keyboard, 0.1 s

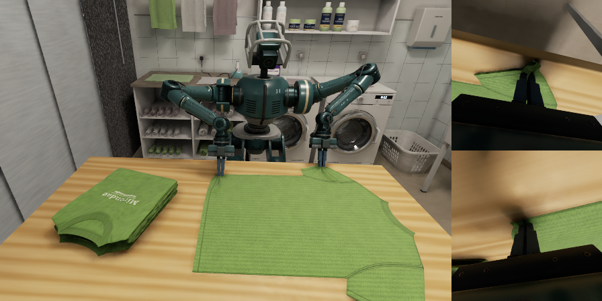R -12 603 944, -1 90 -43, 100 0 -3, 3. L 452 603 1031, -2 91 -41, 100 0 -4, 4. Base. Camera 621, 1 46 89, 100 -2 0

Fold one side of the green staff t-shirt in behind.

R> r3 w2 i1 x3 L> r4 w2 i1 q1 x4
